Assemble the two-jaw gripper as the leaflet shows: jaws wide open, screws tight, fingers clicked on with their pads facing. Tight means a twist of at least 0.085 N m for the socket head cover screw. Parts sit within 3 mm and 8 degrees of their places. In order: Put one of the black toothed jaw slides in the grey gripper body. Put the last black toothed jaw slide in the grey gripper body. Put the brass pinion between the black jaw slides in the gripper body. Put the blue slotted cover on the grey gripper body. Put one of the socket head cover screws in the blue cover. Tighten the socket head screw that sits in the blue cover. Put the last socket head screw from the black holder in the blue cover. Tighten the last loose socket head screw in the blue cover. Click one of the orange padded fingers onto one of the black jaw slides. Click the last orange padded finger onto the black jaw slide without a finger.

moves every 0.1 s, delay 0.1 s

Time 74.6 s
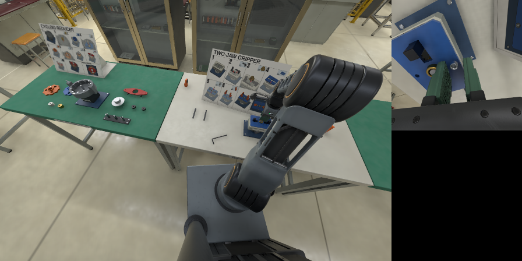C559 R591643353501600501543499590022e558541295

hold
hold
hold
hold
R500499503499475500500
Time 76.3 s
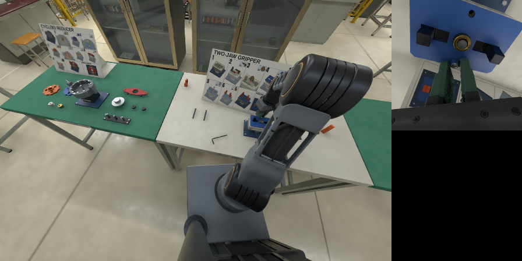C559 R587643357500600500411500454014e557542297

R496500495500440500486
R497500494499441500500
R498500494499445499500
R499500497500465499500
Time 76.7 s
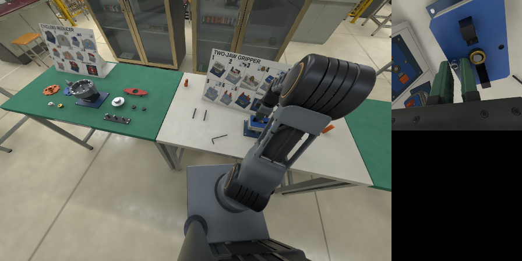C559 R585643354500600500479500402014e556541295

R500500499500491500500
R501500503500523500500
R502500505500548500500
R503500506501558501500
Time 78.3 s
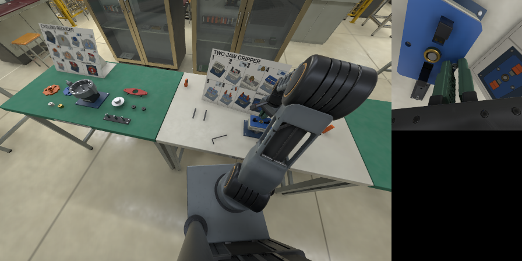C559 R591643355500600500479500598009e558542296

R499500494500555501500
R499499496500534500500
R500500499500508500500
R501500503500477500500
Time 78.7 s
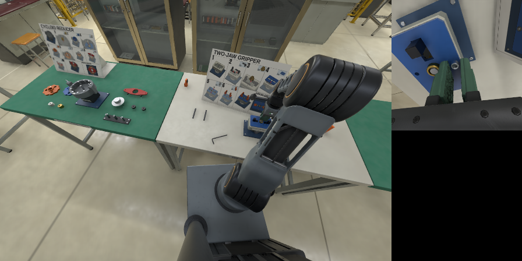C559 R591643352500600500541500591014e558541295

R501500505500453499500
R500500506500442499500
R499500507500441500500
R497500507499441500500
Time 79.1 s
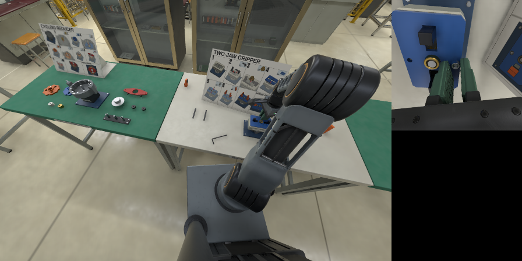C559 R591643355500600500474500597014e559542296

R496500505499440499500
R495499504500440499500
R495500503500440500500
R494500502500440500500
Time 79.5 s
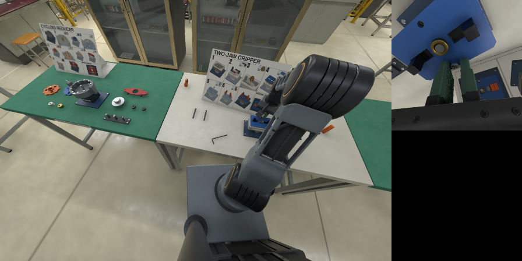C559 R589643357500600500409500541014e558542297

R493500501500441499500
R493500499500441499500
R494500497500440499500
R495500496500440499500
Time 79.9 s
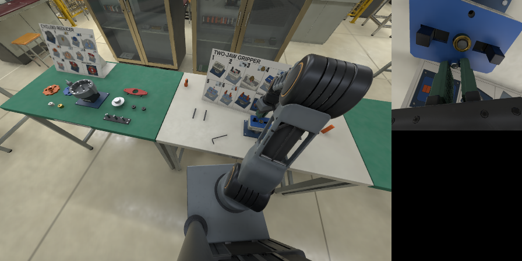C559 R587643357500600500411500454014e557542297

R496499495499441499486
R497500494499441499500
R498500494499444500500
R499500496500465500500
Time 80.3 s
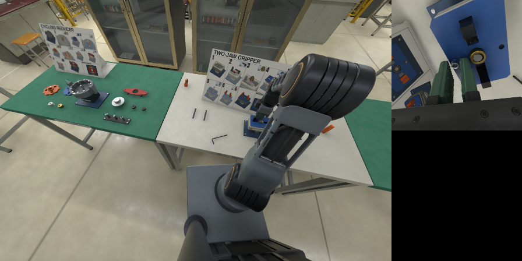C559 R585643354500600500479500402014e556541295

R500500499500492500500
R501500503500523500500
R501500505500547501500
R503500506501558501500
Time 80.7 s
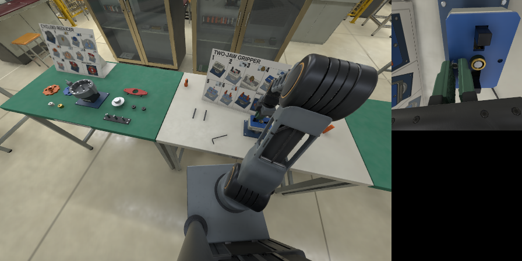C559 R585643355500600500475500403009e556541296

R504500505501560500500
R505500504500560500500
R506500503500559501500
R507500502501559501500
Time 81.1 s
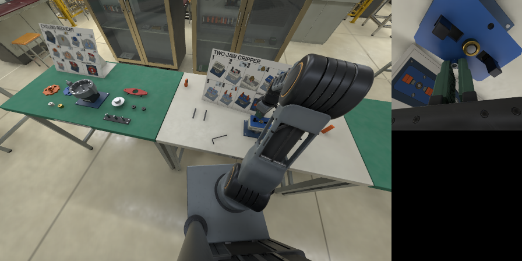C559 R587643357500600500409500459009e557542297

R507500500501560500500
R507500499500560500500
R506500497500559501500
R505500496500559501500
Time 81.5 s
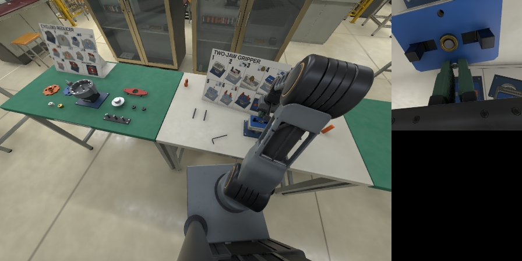C559 R590643357500600500411500545009e558542297

R505500495500560500500
R503500494500560500500
R502500494500559500500
R500500493500559501500
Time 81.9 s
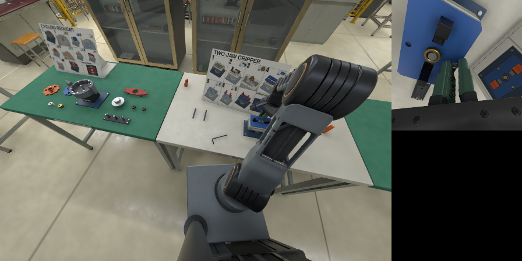C559 R591643355500600500480500598009e558542296

R499500494501555501500
R499500496500535500500
R500500499500513500500
hold
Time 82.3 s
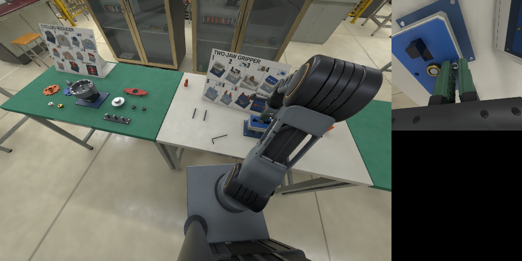C559 R591643353500600500542500591009e558541295

R500500500
R500500500500500500514
R500500500500500500505
hold
hold
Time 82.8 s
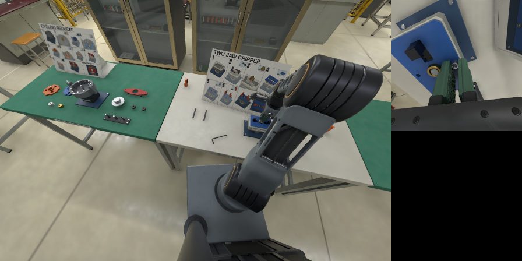C559 R591643352500600500543500590013e558541295

R500500500500496500500
R500500501499475500500
R501500504499452499500
R500500505499442499500
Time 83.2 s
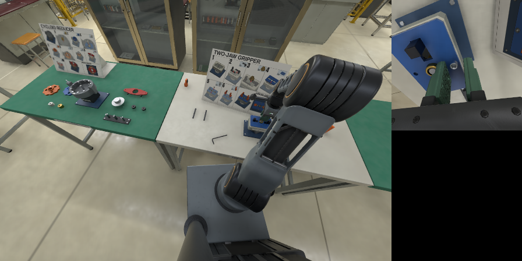C559 R591643353500600500519500598020e558541296

R499499506500440500500
R497500506500440500500
R496500505500440499500
R495500505500440499500
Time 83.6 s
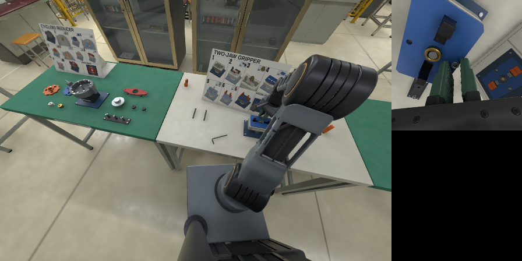C559 R590643356500600500435500576014e558542297

R495500503499441499500
R494500502499441499500
R493500500500440500500
R493500499500440500500
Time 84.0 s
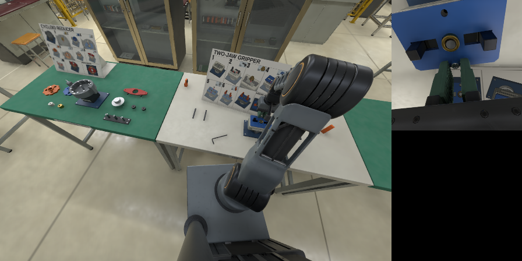C559 R588643357500600500400500497014e557542297

R494500497500441499500
R495500496500441499500
R496499495499440499486
R497500495499440499500
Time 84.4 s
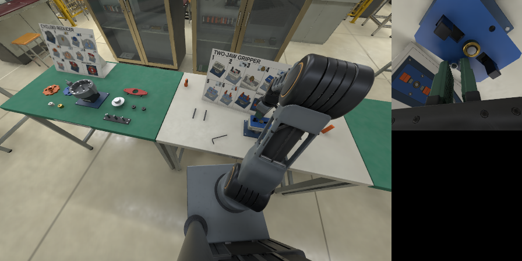C559 R586643356500600500439501420014e556541296

R498500494500445500500
R499500496500465500500
R500500499500491500500
R501500503500523500500
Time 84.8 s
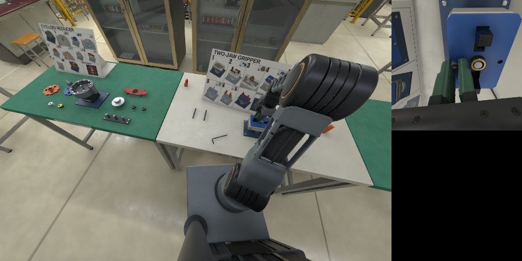C559 R585643354500600500499500400009e555540295

R502500505500548500500
R503500506500558501500
R504500505500559501500
R505500504500559500500
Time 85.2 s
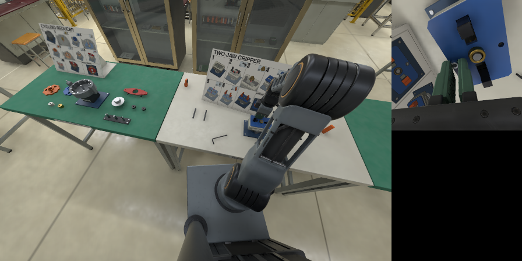C559 R586643356500600500436500423009e556541296

R506500503500560500500
R507500501501560501500
R507500500501559501500
R507500498500559500500
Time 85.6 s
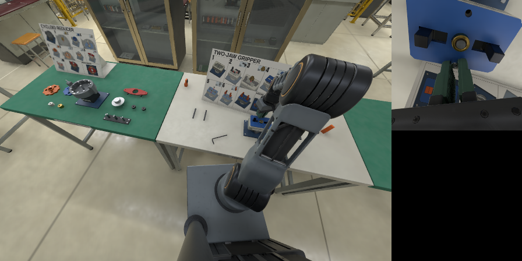C559 R588643357500600500400500502009e558542297

R506500497500560500500
R505500496500560500500
R504500495500559501500
R503500494500559501500
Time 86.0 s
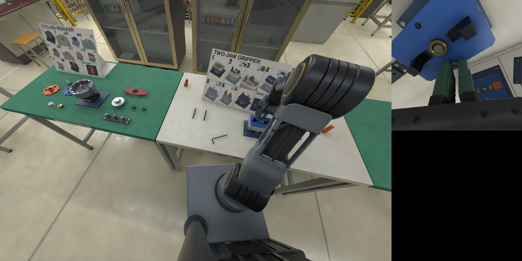C559 R591643356500600500439500579009e558542297

R502500493500560501515
R500500493500560500505
R499500494500555500500
R499499496500535500500
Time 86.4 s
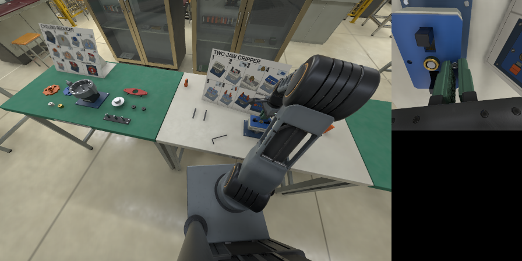C559 R591644353500600500523500597017e558541295

R500499499500509500500
R500499502500477500500
R501500506500452500500
R500501507500442500500
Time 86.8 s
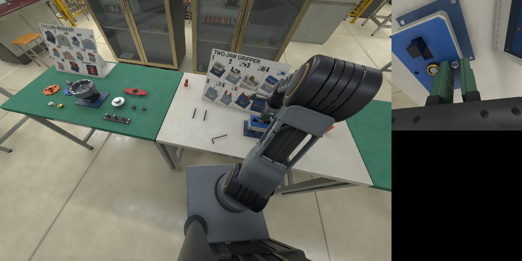C559 R591643353500600500519500598014e558541296

R499500506500440499500
R497500506500440499500
R496500505499441499500
R495500504499441499500
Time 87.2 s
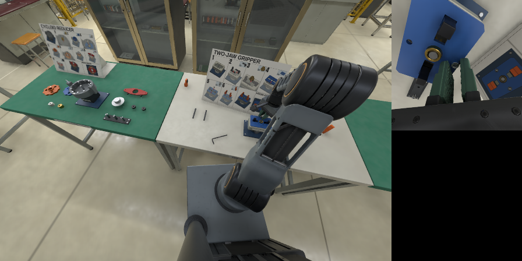C559 R590643356500600500435500576014e558542297

R495499503500440500500
R494500502500440500500
R493500501500440499500
R493500499500441499500
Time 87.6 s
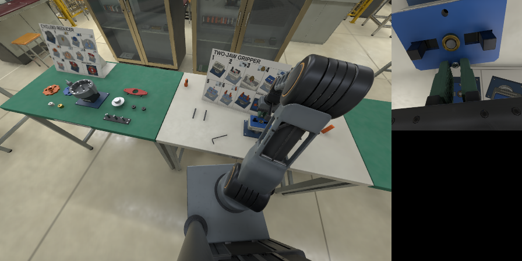C559 R588643357500600500400500497014e557542297

R494500497499441499500
R495500496499440499500
R496500495500440500486
R497500494500441500500
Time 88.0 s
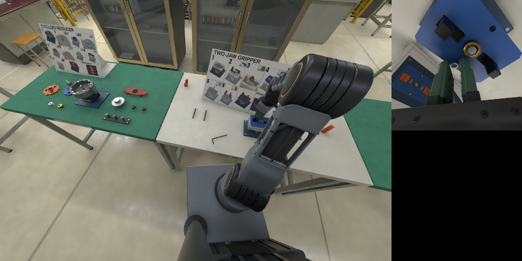C559 R586643356500600500440500420014e556541296

R498500494500445499500
R499499497500465499500
R500500499500491500500
R501500503500523501500
